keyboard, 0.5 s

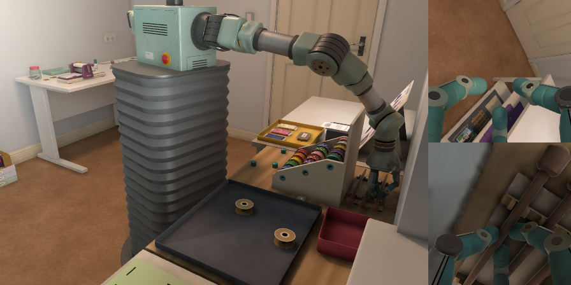R 534 564 936, 9 99 -6, -84 11 54, 15, tips 0 -9 147, 15 11 147, -15 11 148. L -28 236 1931, 36 71 61, 36 -71 61, 33, tips 0 25 146, 21 -12 147, -22 -12 147. Base. Camera 594, 0 39 92, 100 -1 0

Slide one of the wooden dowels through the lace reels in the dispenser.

R> a10 r73 w6 j1 x15
